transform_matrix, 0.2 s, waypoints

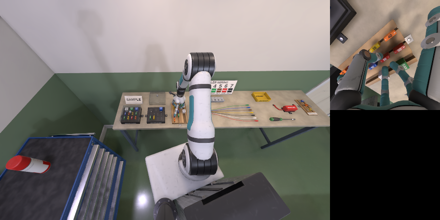R 565 -163 908, 0 0 -100, -34 -94 0, 26, tips 0 -21 146, 113 -37 129, 12 17 147, -12 17 147, -111 -36 131. Base. Camera 12 162 1723, 55 -19 -81, -33 -94 0
matrix: 0.940 -0.341 0.000 0.565 -0.341 -0.940 0.000 -0.163 0.000 0.000 -1.000 0.908; gripper: 0.026; thumb: 0.000 -0.021 0.146; index: 0.113 -0.037 0.129; middle: 0.012 0.017 0.147; ring: -0.012 0.017 0.147; little: -0.111 -0.036 0.131
base: 0.000 0.000 0.000

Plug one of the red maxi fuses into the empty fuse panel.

matrix: 0.949 -0.317 -0.001 0.567 -0.317 -0.949 -0.001 -0.161 -0.001 0.001 -1.000 0.900; gripper: 0.018; thumb: 0.000 -0.016 0.146; index: 0.113 -0.036 0.129; middle: 0.009 0.013 0.147; ring: -0.009 0.013 0.147; little: -0.113 -0.037 0.129
